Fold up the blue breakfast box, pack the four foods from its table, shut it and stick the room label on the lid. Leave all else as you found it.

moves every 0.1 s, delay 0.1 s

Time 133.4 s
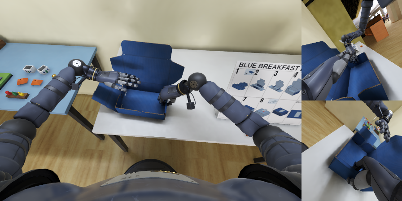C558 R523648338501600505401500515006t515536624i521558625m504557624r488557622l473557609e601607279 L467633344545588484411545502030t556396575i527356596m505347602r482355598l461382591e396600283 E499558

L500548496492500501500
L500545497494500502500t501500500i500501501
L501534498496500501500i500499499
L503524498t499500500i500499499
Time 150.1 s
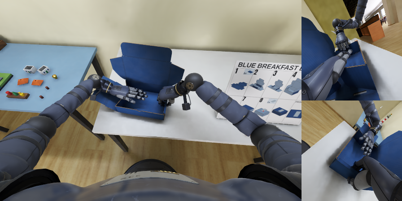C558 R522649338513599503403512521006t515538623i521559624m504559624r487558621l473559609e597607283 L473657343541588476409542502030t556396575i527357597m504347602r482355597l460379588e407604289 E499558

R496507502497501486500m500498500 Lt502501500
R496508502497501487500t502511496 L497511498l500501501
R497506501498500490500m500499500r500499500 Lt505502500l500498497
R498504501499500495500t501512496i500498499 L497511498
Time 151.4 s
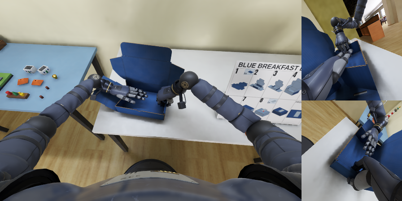C558 R522649337509600503402508520009t515536624i520560624m504560625r487559622l473559609e600608280 L474657343540588476409542502030t558397574i527357597m504347602r482355597l461379588e407604289 E499558

R504497501504499522500t500501500i500499500m500499500 Lt500500501
R504498501504499522500r500498499 Lt499500501
R504499501504499521500t500501500i500502501m501500500r500499500l500501500 Lt500501500
R504500501504499521500t501505499i501500500
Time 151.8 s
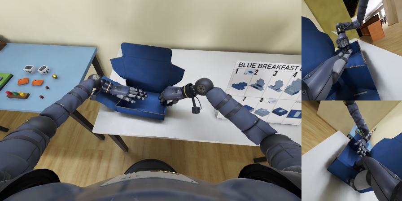C558 R522647337476597510405475518011t515535624i520561625m504560625r487560622l473561609e606609269 L474657343540588476409542502030t556396574i527357597m504347602r482355597l461379588e407604289 E499558

R504501501504499520500t501510497i500497499m500498499r501498499l500499500 Lt501500500
R503502502502500512500t502515495i500494498m500496498r501496498l501497499 Lt503501500
R501503502501501504500i500494498l501495499
R501504502t502514495m500496499 Lt500500501
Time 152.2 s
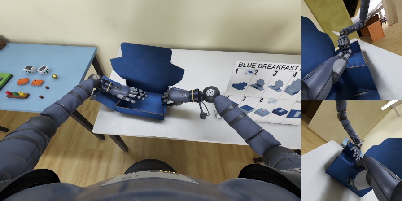C558 R523647337455588513413454515008t515537624i521560624m504560625r488560622l472565610e605612263 L474657343540588476409542502030t556396574i527357597m504347602r482355597l461379588e407604289 E499558

R500505502m500497499r500497499
R500507502
R500509502
Lt500500499l500501501
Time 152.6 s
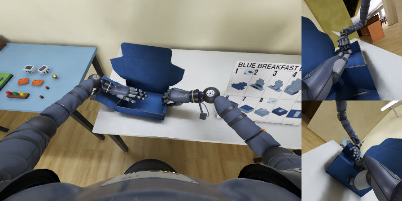C558 R523648338455588515413453514006t515538623i521560624m504559625r487560622l473565610e605613263 L474657344540588476409542502029t555396575i527357597m504347602r482355597l461379588e407604289 E499558

Rl501493498 Ll499498497
Rt501512496 Lt501500499
Lt501500500
Rl501495499 Lt502501500
Lt502501500
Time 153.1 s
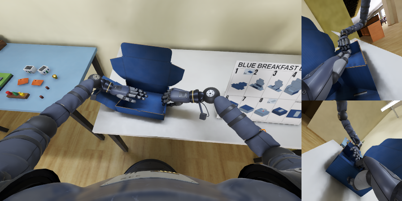C558 R523648338456588515413454514006t515538623i521560624m504559625r487560622l473565609e605613263 L474657344540588476409542502029t554395574i527357597m504347602r482355597l460379588e408604289 E499558

L499511499497499498500
L500510500498499498500t501501501
L500509500498499498500
L501509501499499497500
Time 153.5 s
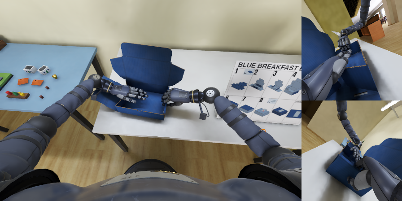C558 R523648338456588515413454514006t516538623i521560624m504560625r487560622l473566609e605613263 L474657344541588477409542502029t554396574i527357597m504347602r482355597l460379588e408604289 E499558

Lt499500500
hold
Lt499499500
Ll500498497
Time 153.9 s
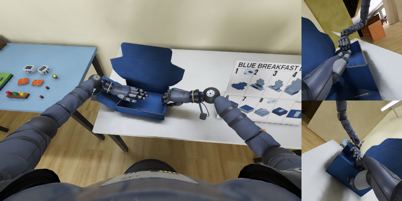C558 R523648338455588515413454514006t516538623i521560624m504560625r487560622l473566609e605613263 L475657344542588478410543502029t554396574i527357597m504347602r482355597l460379588e408605289 E499558

Lt498499500
Rt500510497l501497499 Lt500501500
R500510501t500509497i499496499 Lt500501500
R499512501t500508498i499497499l501496499 Lt503501500
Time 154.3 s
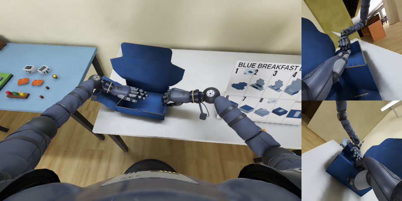C558 R523648337455588515413453514006t516539623i521560624m504560625r487560622l473567609e605613263 L475657344542588478410544502028t552395574i527357597m504347602r482355597l461379588e408605289 E499558

R499514501t500507498m500498499l501496499 Lt501500500
R499516501t501508498r500497499l499500500 Lt499500500
Lt500501500
Rt501508498l499500500
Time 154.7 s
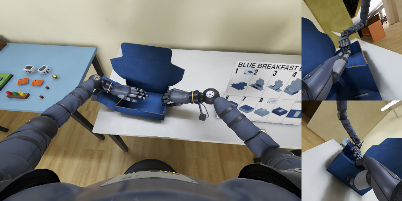C558 R523649338455588515413453514007t515539623i521561624m504560625r487561622l473569609e605613262 L475657344542588478410543502028t551395574i527357597m504347602r482355597l461379588e408605289 E499558

R499512501r501497499 Lt502500500
Lt503500500
Lt501500500
R499508501 Lt498500500
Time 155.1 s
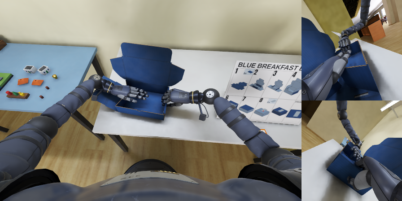C558 R523649338455588516413453515007t515539623i521562624m504561625r488561622l473570609e605613262 L475657344542588478410543502028t553395574i527357597m504347602r482355597l461379588e408605289 E499558

R499505501t501505498i500496499r500498499l500499500 Lt498500500
R499501501t500502500i500499500m500499500r500499500l500499500 Lt497499500
R499498501t500501500
R499498501499500501500m500499500r500499500 L498507499497499499500
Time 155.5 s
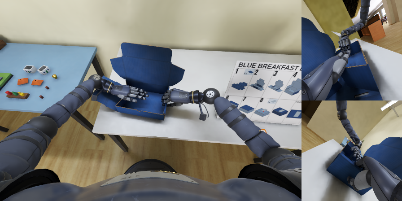C558 R523648337456588514413454515009t515537624i521562625m504561625r487562623l473569609e605613262 L475657344542588478410543502027t549394574i527357597m504347602r482355597l461379588e408605288 E499558

L498507499
R499500501i500499500
Lt501500500
Rm500498499 Lt501501500
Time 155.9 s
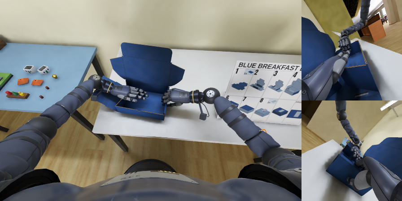C558 R523648337455588514413453515010t515537624i521563625m504561626r487562623l473569609e605613262 L475657344542588478410543502027t549394574i527357597m504347602r482355597l461379588e407605288 E499558

Rt500504498i500498499r500498499 L500508499t502501500
Rt501505498 L501509499t503502501
Rt501506498m500498498r501497499 L502509499498500499500
Rm500497498 L502509499t501501501l500501501
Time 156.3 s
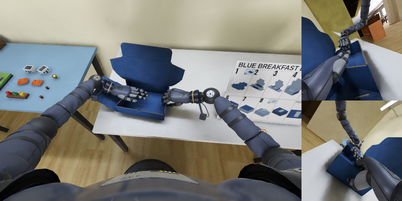C558 R523648337455588514413453515009t515537623i521562624m504561625r487562622l473569609e605613262 L476657344542588479410543502029t551395575i527357597m504347602r482355597l461379588e408605288 E499558

Rt501507498 L502510499l499498497
L502510499
Rt501508498 Lt500499499
hold
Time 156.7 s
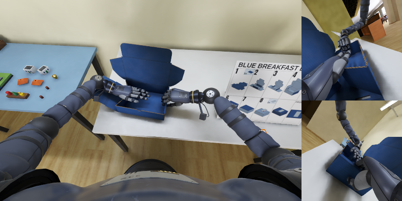C558 R523648337455588514413453515009t515537623i521562624m504561625r488561622l473569609e605613262 L477658344542589480410543503029t552395575i527357597m504347602r482355597l460380588e409605288 E499558

Rr500497499
Rt501509497 Ll500498497
Rt500502500i500502501m500499500l500501500
Rt500503499i500501500
Rt501507498i500498500
Rt501509497i500496499m500498499
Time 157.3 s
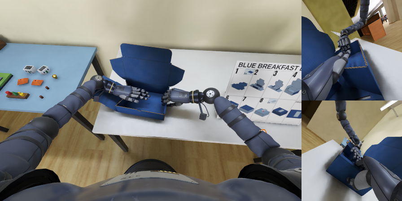C558 R523648337455588514413453515009t515537624i521562625m504561625r488561622l473570609e605613262 L477658344542589480410543503028t552395574i527357597m504347602r482355597l461380588e409605288 E499558

hold
Rt501509497m500497499
R499502501
R499504501 Lt500501501
R499506501
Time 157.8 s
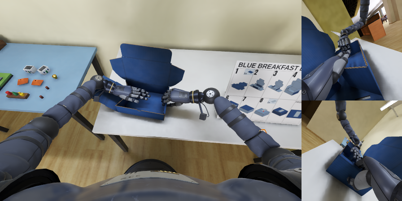C558 R523649337455588514413453515008t515538623i521561624m504560625r488561622l473570609e605613262 L477658344542589480410543503028t551395574i527357597m504347602r482355597l461380588e409605288 E499558

R499508501
R499511501
R499513501
R499514501 Lt500499500
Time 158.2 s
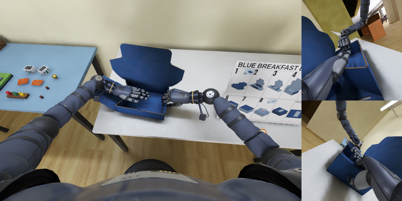C558 R523649338455588515413453515007t515539623i521562625m504561625r488561622l473571609e604613262 L477658344542589479410543503029t551395575i527357597m504347602r482355597l461380588e409606289 E499558

R499514501
Lt500500499
Lt498500499
Lt500501499
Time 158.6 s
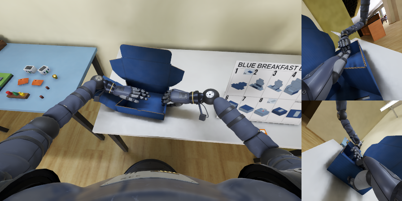C558 R523650338455588515413453515007t515540622i521564625m504561625r488562622l473571609e604614262 L477658344542588479410543503028t550394574i527357597m504347602r482355597l461379588e409606289 E499558

Lt501500500
Lt501500500
Rt501510497i500492499m501497499
R498513501t502514495i500490498m501495498r500496498 Lt499500500
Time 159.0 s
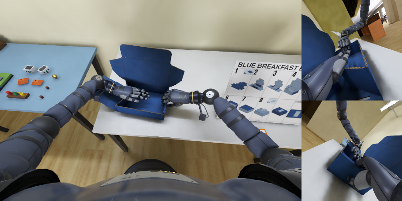C558 R523650338455588515413453515008t515540622i521564625m504561625r488561622l473572609e604614262 L477658344541589479410543503027t549394574i527357597m504347602r482355597l461379588e409605289 E499558

R498514501t502515495
R499515501
Rr500497499
R498516501
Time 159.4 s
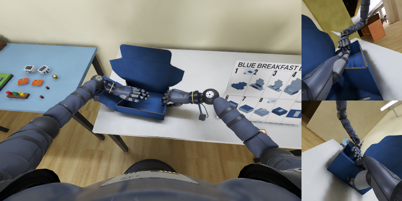C557 R523650338455588515413453515007t515540622i521563625m504560625r487562622l473572609e604613263 L477658344541588479410543503027t548394574i527357597m504347602r482355597l461379588e409605290 E499558

R498517501
R499518501
R499519501
hold
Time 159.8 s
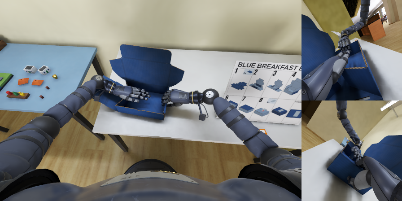C557 R523650338455588515413453515007t515540622i521564625m504560625r487562622l473572609e604614263 L477658345541588479410543502027t548394574i527357597m504347602r482355597l461379588e409605290 E499558

Ll500501501
Lt501500501
R498518501 Ll499497497
Ll499496495
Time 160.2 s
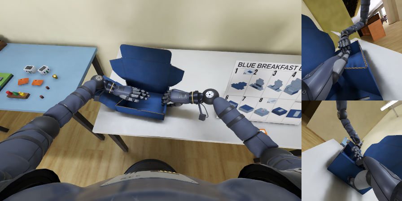C557 R523650338455588515413453515007t515540622i521564625m504561625r487562622l473572609e604614263 L477658345541588479410543503027t549394575i527357597m504347602r482355597l461381590e409605290 E499558

Lt502501500
Ll500501500
L498508501t503502500l500498497
R498519501 Lt502501500
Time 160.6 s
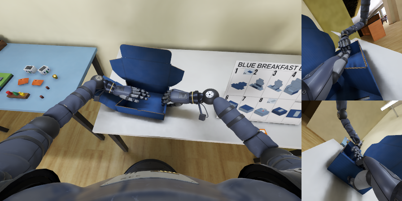C557 R523650338455588515413453515007t515540622i521564625m504561625r487562622l473572609e604614263 L477658345542588479410543502028t550395575i527357597m504347602r482355597l461381590e409606290 E499558

R498520500 L498507501t501500500
hold
R498521499 L498506501t499499500
R498522499
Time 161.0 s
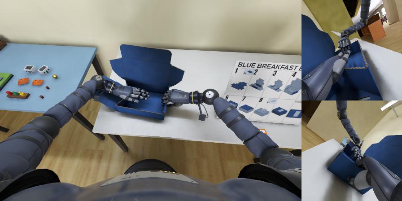C557 R523650338455588515413453515007t515541622i521564625m504561625r487562622l473572609e604614263 L477658344542588478410543502028t551395575i527357597m504347602r482355597l461379588e409606290 E499558

Lt501501500
hold
Lt503502500
Lt501500500
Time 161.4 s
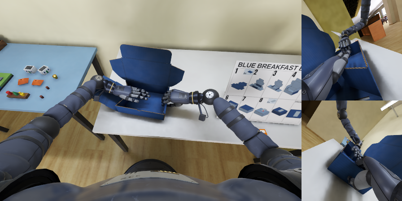C557 R523651338455588515413453515007t515541622i521564625m504561625r487562622l473572609e604614263 L477658344542588478410543502028t551395574i527357597m504347602r482355597l461379588e409606290 E499558

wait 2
R498521499
R498520499t501510497i499492498m500497499r500497499l500499500 Lt501501500
R498519499t500503499i500497500m500499500r500499500
R498518499t500499500i500501500m500501500r500501500l500501500 Lt502501500
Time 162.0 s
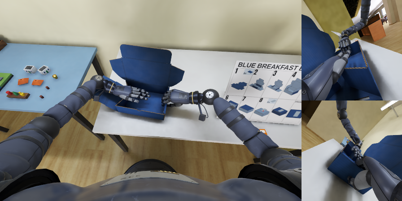C558 R523651338455588515413453515010t514539622i521567625m504561625r487562622l472573609e604614262 L477657344542588478410543502028t551395574i527357597m504347602r482355597l461379588e409605289 E499558

Rt500498500i501501500m500502500r500502500l500502500
R499513499499501501500t501499500i500500499m500504500r500504500l500503500 Lt501500500
Rt501499500i500499500m500504500r500504500l500503500
Ri500498500 Lt499499499
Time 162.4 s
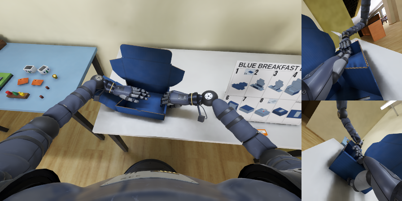C558 R523653337455588514413453516018t514535623i521572625m504565625r487566622l472577609e603614261 L477657344542588478410543502028t552395574i527357597m504347602r482355597l461379588e409605289 E499558

Rt501501499l501501500
Ri500496499 Ll500501501
R501507500500499499500t502501499m500501500r500501500l501501500 Ll499498497
R501499500498500492500
R500491500497500485500 Lt500501501
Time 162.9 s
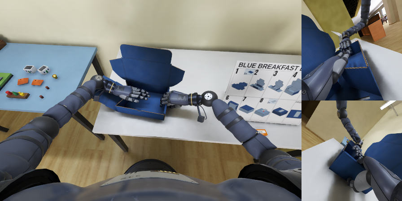C558 R523653337457589514412455516019t515534622i521571625m504566625r487568622l473578609e605613262 L477657344542588478410543502028t551394573i527357597m504347602r482355597l461380589e409605289 E499558

R498487501497501481500l500499500
R496488502496501480500t499496501i500500501m500501500r500502500l500497500
R497493502497501487500t499493502i500499501l500495500 Ll500498497
R499498502t499493502m500501500r500501500l500494501
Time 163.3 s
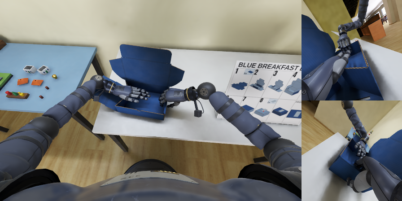C558 R523648336483598509404481519020t515533623i521569625m504567625r487569622l473576609e606608271 L477657344542588478410543502028t551395574i527357597m504347602r482355597l460379588e409605288 E499558

Rt500495501m500501500
Rt500497501
R499498502500500499500t500497500i500501500m500502500 Lt501500500
R496487502498500491500
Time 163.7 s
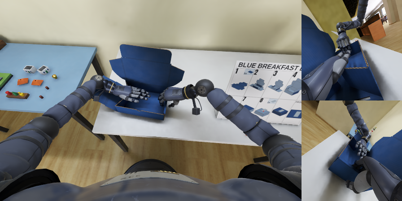C558 R523648336484598508403483520026t515527624i521568625m504568625r487570622l473571610e606608272 L477658344542588478410543502028t551395574i527357597m504347602r482355597l461380588e409605288 E499558

R496475502496500484500t500498500l500501500
R506473501498501487500
R516478500
R513493499
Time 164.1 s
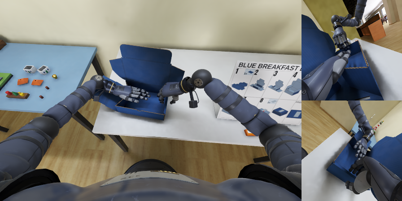C558 R525638336501600506402500521030t515524624i521569626m504570625r487569622l473572610e607602279 L478657344542588479410543502028t551395574i527357597m504347602r482355597l461380588e409605288 E499558

R505508500
R501516501
R501520501
R503521501498500498500
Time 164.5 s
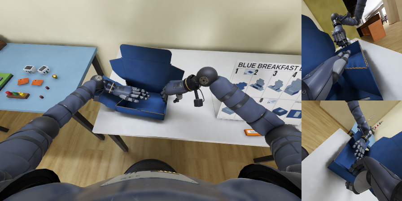C558 R527637337499600507402498521029t515524624i521568625m504568624r487569622l473572610e608603279 L477658344542588478410543502028t551395574i527357597m504347602r482355597l461380588e410605289 E499558

Rm499503502
Rm499503503
Ri500502501m499504503
Ri500502502m499504504
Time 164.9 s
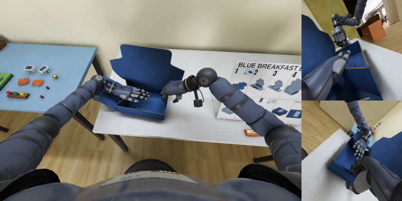C558 R526637337498600507402496521028t515524624i521567625m504567624r487569622l473572610e608603279 L477657344542588478410543502028t551395574i527357597m504347602r482355597l461379588e410605290 E499558

Ri500503502m500505504
Rm500506504 L498505501
Rm500506504 L496495501
R504516501t500496500i500508501m499511504r500504499l500504500 L493483502499499499500
R501501505497504496500i500509501m499512504 L488467505501497499500t501500500
R496486509497510497500i500510501m499513504r500504500 L481457507502495500500t503501500e470484492
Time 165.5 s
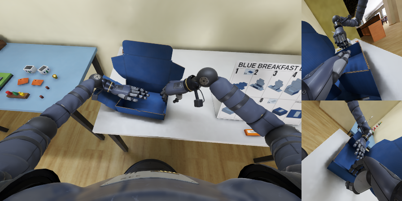C558 R527636337500600505403499523036t515521624i521573626m504572626r487572621l473575610e608602279 L474649344542588479410543501028t552395574i527357597m504347602r482355597l461379588e404603287 E499558

R486483511498517499500t500490500i500512500m500518502r500510500l500509500 L472458508505490502500t504501500e464481486
R479488508499523500500t500497500i500501499m501501498r500504500l500503500 L466462508507487504500e463479480
R476493506499525501500t501490500i500506499m501503497r501509500l500509499 L463464507508485505500
R477497507498525501500t501495500i500502500m500499498r501504500l500504499 L463464509509485505500
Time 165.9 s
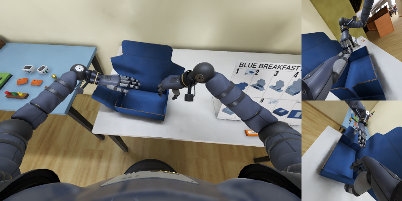C558 R520631340501600503412499548051t514516624i521580625m504583626r487579622l473580610e601605282 L462634348540591493409539490029t556396574i527357597m504347602r482355597l461379588e388594279 E499558

R476501508498526501500t500488500i500511500m500509499r500512500l500510499 L464465510509485505500
R475507509499524501500t500497500i500502500m500502500r500503500l500503500 L464466510509485505500
R474522507500516500500t500491500i500508500m500508500r500509500l501505499 L463466509509485505500
R477537504500508500500t500485500i500514500m500514500r500512500l500512495 L466468508508486505500
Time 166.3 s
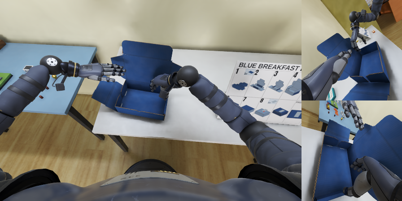C558 R509633344500600500435500576066t515506624i521587625m504588625r488588622l472589609e587612284 L445618353532594514410535473029t556396574i527357597m504347602r482355597l461379588e376584269 E499558

R486545502t500484499i500516499m500516500r500516500l500512495 L480481505505492503500
R494545501r500509500l499509496 L494494502
R499539500r500504500
R500529500
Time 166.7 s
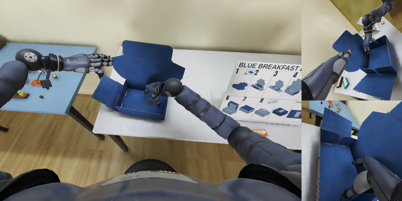C558 R504651345500600500439500579096t515490624i521604625m504604625r488604622l472602604e583617279 L438611355526594523412533466029t556396574i527357597m504347602r482355597l461379588e373580266 E499558

R500516499
hold
hold
hold
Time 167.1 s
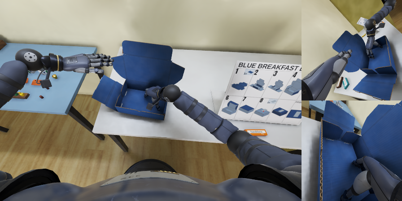C558 R504655346499600502439498579096t515490624i521603625m504604624r488605622l472602604e583618278 L438611355526594523412533467029t556396574i527357597m504347602r482355597l461379588e373580267 E499558

Rm501500501
Rt501500500
L500501502
Rm501501502
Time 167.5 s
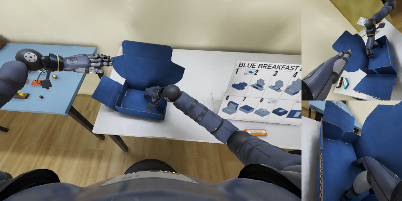C558 R504655346499600502439498579096t515489623i521603625m504604625r488605622l472602604e583618278 L438611355526594523412533467029t556396574i527357597m504347602r482355597l461379588e373580267 E499558

hold
L500501501
hold
hold
